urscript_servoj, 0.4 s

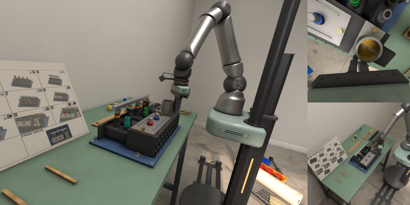R joints -12 21 44 129 -23 38 40, 280 293 106, 0 0 -100, 54 -84 0, 9. Torso joints 545. Base. Camera 136 960 311, 35 -90 -26, -91 -39 12
servoj([-0.2034, 0.3634, 0.7685, 2.2494, -0.4060, 0.6664, 0.6896])
rq_move(234)
set_torso([0.545])
set_base([0.000, 0.000, 0.0000])

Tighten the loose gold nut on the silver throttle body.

servoj([-0.3586, 0.3264, 0.5931, 2.2442, -0.3009, 0.6460, 1.2536])
rq_move(255)
set_base([0.000, 0.000, -0.0001])
